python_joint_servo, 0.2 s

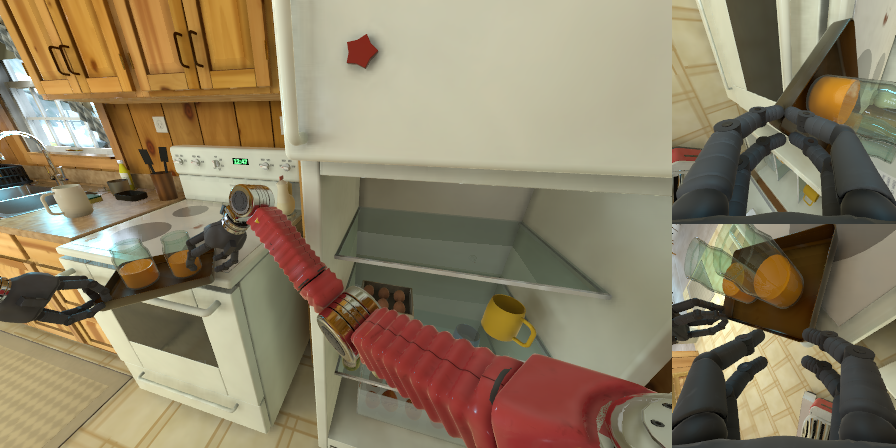R joints 66 -2 -18 69 -141 90 -65, 725 1 82, 40 53 -75, 18 -85 -50, 41, tips 18 -29 147, 18 29 146, -18 29 146, -18 -29 147. L joints 86 35 -74 50 -73 60 -46, 772 247 22, 42 -54 -73, 45 -58 68, 0, tips 17 8 144, 18 -8 144, -18 -4 144, -18 14 147. Torso joints 379. Camera 126 -46 421, 78 -46 -42, -50 -86 0
right.servo_j([1.156, -0.033, -0.318, 1.202, -2.469, 1.563, -1.132])
right.gripper.move(0.041)
right.move_thumb(0.018, -0.029, 0.147)
right.move_index(0.018, 0.029, 0.146)
right.move_middle(-0.018, 0.029, 0.146)
right.move_ring(-0.018, -0.029, 0.147)
left.servo_j([1.494, 0.612, -1.290, 0.873, -1.281, 1.054, -0.808])
left.gripper.move(0.000)
left.move_thumb(0.017, 0.008, 0.144)
left.move_index(0.018, -0.008, 0.144)
left.move_middle(-0.018, -0.004, 0.144)
left.move_ring(-0.018, 0.014, 0.147)
torso.move(0.379)

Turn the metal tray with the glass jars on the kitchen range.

right.servo_j([1.250, -0.063, -0.267, 0.957, -2.428, 1.514, -1.102])
right.move_thumb(0.018, -0.028, 0.147)
right.move_ring(-0.018, -0.029, 0.146)
left.servo_j([1.498, 0.558, -1.247, 0.709, -1.220, 1.138, -0.992])
left.move_thumb(0.019, -0.020, 0.125)
left.move_index(0.018, 0.031, 0.114)
left.move_middle(-0.018, 0.034, 0.112)
left.move_ring(-0.018, -0.030, 0.112)
